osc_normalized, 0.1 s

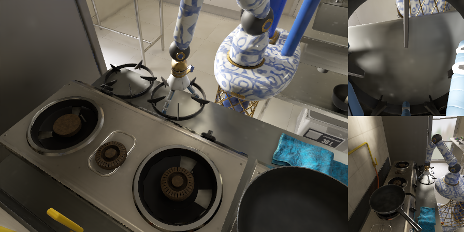R 308 -194 26, 0 -1 -100, 61 79 0, 142, tips 0 -104 131, 88 52 136, -88 51 136. Base. Camera 887 106 717, -55 -31 -78, -48 87 0

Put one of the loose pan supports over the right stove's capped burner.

[-0.006, -0.001, 0.134, 0.000, 0.000, 0.000, -1.00, 0.000, 0.000, 0.000, 0.005, 0.004, -0.012, -0.007, 0.005, -0.012, 0.000, 0.000, 0.000]
